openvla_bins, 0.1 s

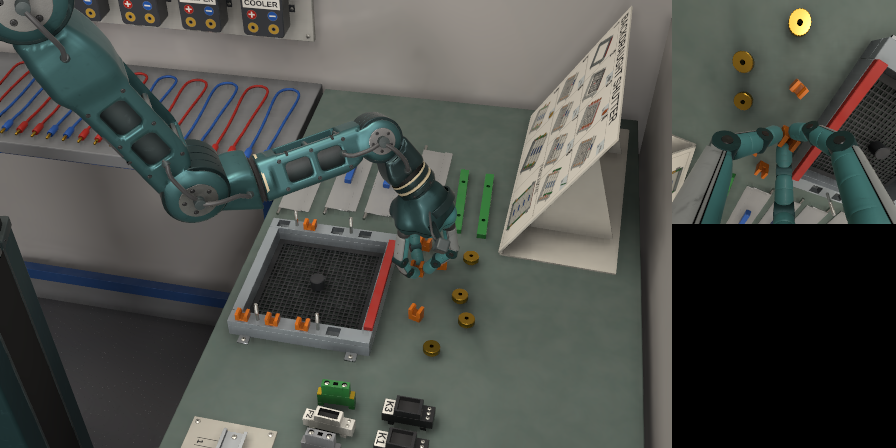R 133 63 1367, 4 75 66, -95 -17 25, 11, tips 0 -11 150, 13 7 153, -14 8 153. Base. Camera 1022, -4 -75 -66

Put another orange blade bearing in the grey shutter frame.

120 115 133 128 127 127 0 128 128 128 128 128 128 128 128 128 128 128 128
